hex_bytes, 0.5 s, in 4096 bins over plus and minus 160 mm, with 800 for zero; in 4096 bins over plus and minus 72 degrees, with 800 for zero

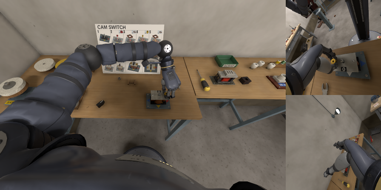R 505 65 121, -20 4 98, 98 0 20, 96, tips 15 -12 123, 21 106 124, 4 106 125, -13 107 122, -28 104 102. L 124 451 312, 1 100 0, -40 0 92, 12, tips 16 -35 123, 24 -60 124, 6 -63 125, -10 -43 56, -22 -42 51. Head 14 56. Camera 1392, 0 83 56, 100 0 0

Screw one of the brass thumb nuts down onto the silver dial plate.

8017FF8048008008000008008008008008008008008008008008008008008008007E9802806806800D8BFFF800800800800800800800800800800800800800800800800800
